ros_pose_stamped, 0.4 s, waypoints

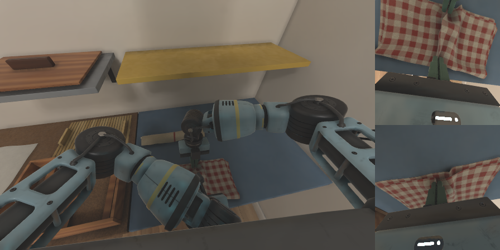R 430 -61 31, -24 -2 -97, 6 -100 1, 2. L 302 -70 29, 47 3 -88, 5 -100 0, 2. Base. Head -6 47. Camera 176 -8 549, 68 -7 -73, -10 -100 0
right_pose: {position: {x: 0.4299, y: -0.0614, z: 0.0310}, orientation: {x: 0.993, y: 0.028, z: -0.119, w: 0.007}}
right_gripper: {position: 0.0022}
left_pose: {position: {x: 0.3024, y: -0.0700, z: 0.0290}, orientation: {x: -0.969, y: -0.025, z: -0.244, w: 0.008}}
left_gripper: {position: 0.0020}
base: {forward: 0.0000, left: 0.0000, turn_left: 0.000}
head: {pan: -0.099, tilt: 0.819}

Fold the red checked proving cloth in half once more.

right_pose: {position: {x: 0.4199, y: -0.0619, z: 0.0245}, orientation: {x: 0.989, y: 0.029, z: -0.147, w: 0.007}}
right_gripper: {position: 0.0000}
left_pose: {position: {x: 0.3024, y: -0.0700, z: 0.0250}, orientation: {x: -0.969, y: -0.025, z: -0.244, w: 0.007}}
left_gripper: {position: 0.0000}
base: {forward: 0.0001, left: 0.0000, turn_left: 0.000}
